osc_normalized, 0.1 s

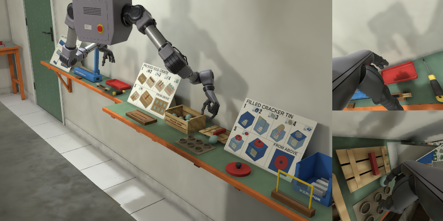R 156 -587 131, -51 25 -82, 3 -95 -31, 23, tips 15 20 125, 23 73 126, 5 43 74, -11 40 66, -27 38 59. L 487 386 229, 0 0 -100, -100 0 0, 96, tips 15 12 123, 26 -105 124, 5 -106 125, -16 -106 122, -40 -102 103. Base. Camera -1691 -1428 956, 80 48 -37, 52 -86 0

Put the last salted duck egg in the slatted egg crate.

[-0.019, -0.037, -0.018, -0.042, 0.015, -0.042, 0.53, -0.001, -0.007, 0.000, 0.001, 0.011, 0.000, 0.000, 0.000, 0.000, 0.000, 0.000, 0.000, 0.000, 0.000, 0.000, 0.000, 0.000, 0.000, 0.000, 0.000, 0.000, -1.00, 0.000, 0.000, 0.000, 0.000, 0.000, 0.000, 0.000, 0.000, 0.000, 0.000, 0.000, 0.000, 0.000, 0.000, 0.000, 0.000, 0.000, 0.000]
